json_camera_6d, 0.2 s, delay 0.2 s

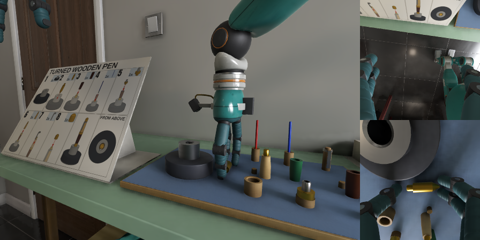R 94 88 353, 0 99 13, 46 -12 88, 56, tips 0 -37 146, 12 35 147, -12 35 147. L -267 -151 277, 0 99 12, 93 4 -37, 126, tips 0 75 145, 12 -74 147, -12 -74 147. Head 22 7. Camera 940, 0 -99 -12
{"right": {"position": [0.094, 0.088, 0.353], "rotation": [-0.889, -0.059, 0.454, 0.458, -0.119, 0.881], "gripper": 0.056, "thumb": [0.000, -0.037, 0.146], "index": [0.012, 0.035, 0.147], "middle": [-0.012, 0.035, 0.147]}, "left": {"position": [-0.267, -0.151, 0.277], "rotation": [0.369, -0.110, 0.923, 0.930, 0.043, -0.366], "gripper": 0.126, "thumb": [0.000, 0.075, 0.145], "index": [0.012, -0.074, 0.147], "middle": [-0.012, -0.074, 0.147]}, "head": [0.378, 0.119]}

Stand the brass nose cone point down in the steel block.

{"right": {"position": [0.094, 0.088, 0.353], "rotation": [-0.889, -0.060, 0.453, 0.457, -0.120, 0.881], "gripper": 0.046, "thumb": [0.000, -0.033, 0.146], "index": [0.012, 0.031, 0.147], "middle": [-0.012, 0.030, 0.147]}, "left": {"position": [-0.267, -0.151, 0.277], "rotation": [0.369, -0.110, 0.923, 0.929, 0.043, -0.366], "gripper": 0.126, "thumb": [0.000, 0.075, 0.145], "index": [0.012, -0.074, 0.147], "middle": [-0.012, -0.074, 0.147]}, "head": [0.378, 0.119]}
